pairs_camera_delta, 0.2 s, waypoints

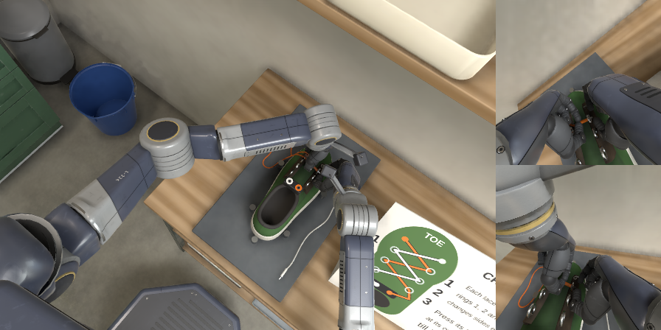R 184 23 1002, -49 -2 87, 69 -62 37, 4, tips 18 33 106, 18 61 108, 6 44 74, -10 40 66, -22 39 60. L 159 1 1002, -27 63 72, -53 53 -66, 0, tips 17 -37 106, 20 -52 109, 7 -44 67, -10 -42 60, -21 -41 54. Base. Camera 1011, 6 -37 -93

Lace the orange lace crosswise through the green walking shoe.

R: position x=-2 y=+0 z=+2 rotation rx=-2.2 ry=-2.2 rz=+0.3 grip=-1 thumb thumb_x=+0 thumb_y=+2 thumb_z=+0 index index_x=+0 index_y=-2 index_z=+0 middle middle_x=+0 middle_y=+1 middle_z=+0 ring ring_x=+0 ring_y=-1 ring_z=+0 little little_x=+0 little_y=+0 little_z=+0 | L: position x=+4 y=+5 z=+0 rotation rx=+0.0 ry=+0.0 rz=+0.1 thumb thumb_x=+0 thumb_y=-3 thumb_z=-1 index index_x=+0 index_y=+3 index_z=-1 middle middle_x=+0 middle_y=+0 middle_z=+0 ring ring_x=+0 ring_y=+0 ring_z=+0 little little_x=+0 little_y=+0 little_z=+0 | base forward=+0 left=+0 turn_left=+0.0
